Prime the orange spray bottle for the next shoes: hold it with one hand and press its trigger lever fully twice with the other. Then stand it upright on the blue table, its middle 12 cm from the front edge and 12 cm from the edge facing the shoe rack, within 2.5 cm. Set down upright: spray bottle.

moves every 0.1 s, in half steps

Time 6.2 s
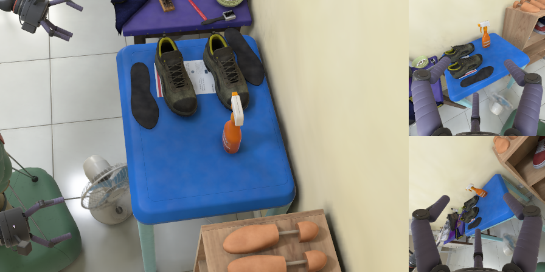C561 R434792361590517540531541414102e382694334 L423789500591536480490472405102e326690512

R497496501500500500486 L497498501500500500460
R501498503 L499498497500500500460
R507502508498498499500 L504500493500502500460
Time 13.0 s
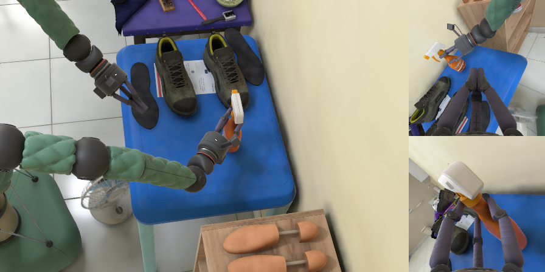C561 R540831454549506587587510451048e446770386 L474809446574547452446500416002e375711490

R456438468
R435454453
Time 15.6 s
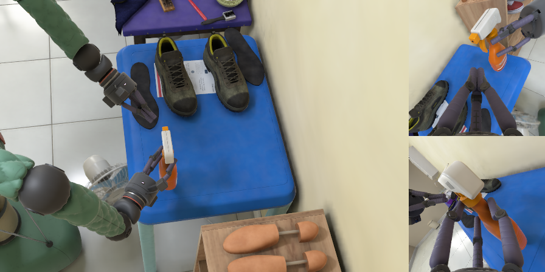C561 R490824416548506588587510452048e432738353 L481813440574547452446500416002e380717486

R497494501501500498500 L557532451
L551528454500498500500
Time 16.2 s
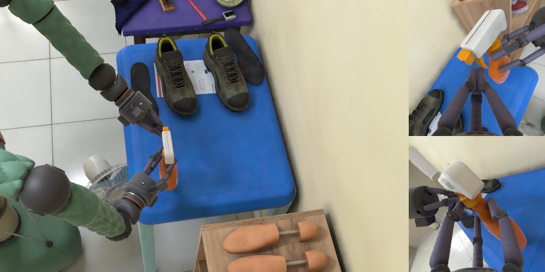C561 R491824416548505588587510452048e432739353 L491819430574547453446500416002e388726477

L503496463
L502496465
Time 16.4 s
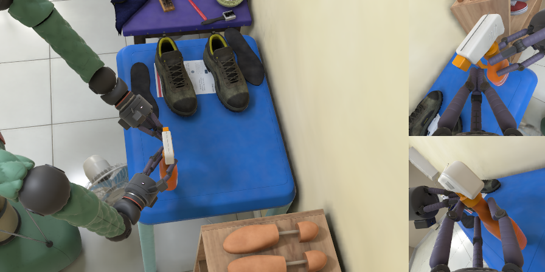C561 R491824415548505587587510451048e432739353 L492819427574547453447500415002e388727475

L501496471
L499496475
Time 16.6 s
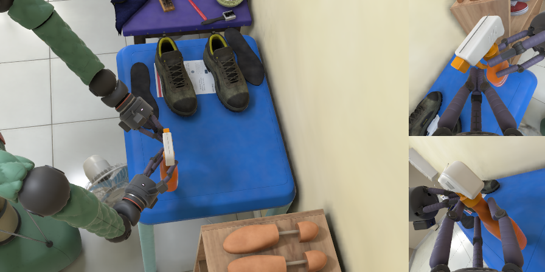C561 R491824414549505587586510451048e432739352 L492819426575547454447500415002e388727474

hold
hold
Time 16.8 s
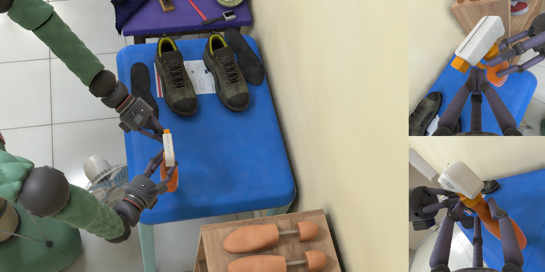C561 R491824414550505587586510450048e432739352 L492819425575547454447500415002e388727473

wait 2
L496498495
L493498505
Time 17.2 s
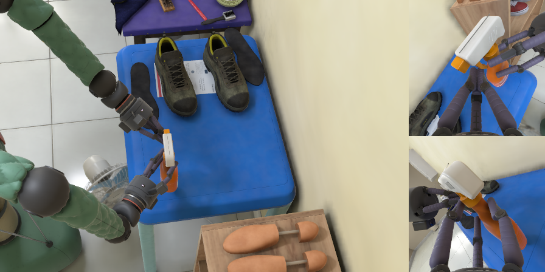C561 R491824414550505587586510450048e432739352 L492819425575547454447500415002e388727473

L490498524
L489496539
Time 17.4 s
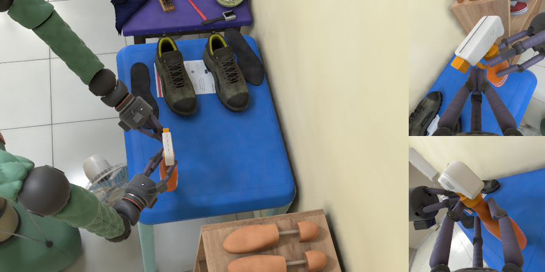C561 R491824415549505587587510451048e432739353 L492819426575547453447500415002e388727474

L490496542
L491496534
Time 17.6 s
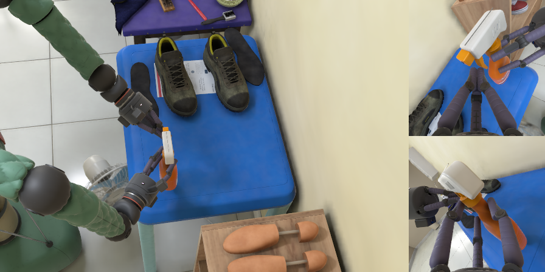C561 R491824416548505587587510451048e432739353 L491819431574547453447500415002e388726477

L494496515
L498496499
